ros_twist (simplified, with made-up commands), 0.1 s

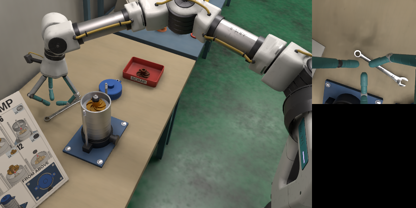R 782 -140 821, 7 19 -98, -35 -91 -20, 23, tips 0 -18 168, 16 9 168, -15 9 168. Base. Camera 328 430 1573, 12 -69 -71, -95 -29 12

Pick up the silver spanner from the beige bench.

twist: {linear: {x: 0.012, y: 0.042, z: -0.094}, angular: {x: 0.00, y: 0.00, z: 0.00}}
gripper: {position: 0.023}
thumb: {thumb_x: 0.000, thumb_y: 0.000, thumb_z: 0.000}
index: {index_x: 0.000, index_y: 0.000, index_z: 0.000}
middle: {middle_x: 0.000, middle_y: 0.000, middle_z: 0.000}
cmd_vel: {linear: {x: 0.000, y: 0.000}, angular: {z: 0.00}}
